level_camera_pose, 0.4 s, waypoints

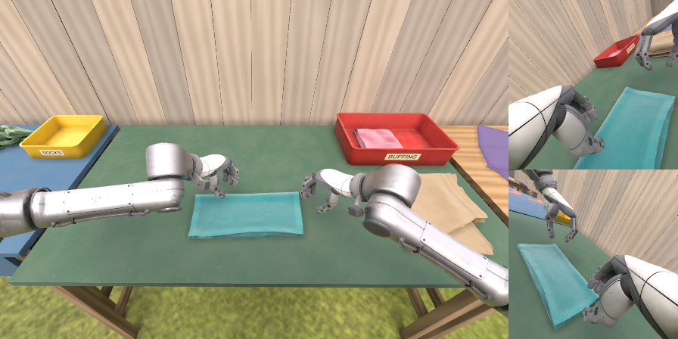R 164 525 428, -25 96 10, -52 -22 83, 35, tips 14 25 134, 25 76 135, 6 76 135, -12 77 132. L -79 519 475, 20 98 5, -51 15 -85, 36, tips 14 -25 134, 25 -77 136, 7 -77 136, -12 -77 132. Base. Head 0 43. Camera 646, 0 68 73, 100 0 0
R541631357475596510448478583035t500500500i500500500m500500500r500500500 L480630369520598505449515415036t500500500i500500500m500500500r500500500 B500500500 E500500

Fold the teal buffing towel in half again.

R540632355478598505429481568035 L491630373513599498430508429036m500499500 E501500
